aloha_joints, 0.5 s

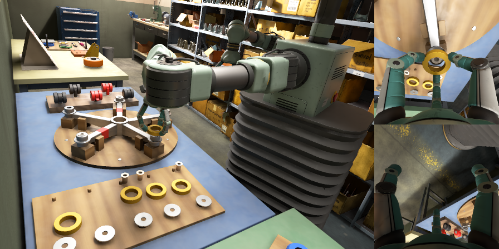R joints 90 36 -78 117 -129 126 127, 428 -144 199, 0 0 -100, 0 100 0, 142, tips 0 -82 147, 71 41 147, -71 41 147. L joints 80 81 -83 127 -128 107 -54, 348 394 118, 0 0 -100, 41 -91 0, 53, tips 0 34 146, 29 -18 146, -30 -18 146. Torso joints 353. Base. Camera -241 957 523, 57 -71 -42, -74 -66 12
[1.393, 1.405, -1.448, 2.211, -2.227, 1.872, -0.943, 0.37, 0.000, 0.034, 0.146, 0.029, -0.018, 0.146, -0.030, -0.018, 0.146, 1.566, 0.635, -1.356, 2.038, -2.253, 2.197, 2.208, 1.00, 0.000, -0.082, 0.147, 0.071, 0.041, 0.147, -0.071, 0.041, 0.147, 0.353, 0.000, 0.000, 0.000]

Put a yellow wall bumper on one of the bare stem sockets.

[1.360, 1.404, -1.458, 2.196, -2.224, 1.825, -0.933, 0.27, 0.000, 0.015, 0.139, 0.006, -0.003, 0.135, -0.006, -0.003, 0.136, 1.567, 0.635, -1.356, 2.039, -2.253, 2.197, 2.208, 1.00, 0.000, -0.082, 0.147, 0.071, 0.041, 0.147, -0.071, 0.041, 0.147, 0.353, 0.000, 0.000, 0.000]
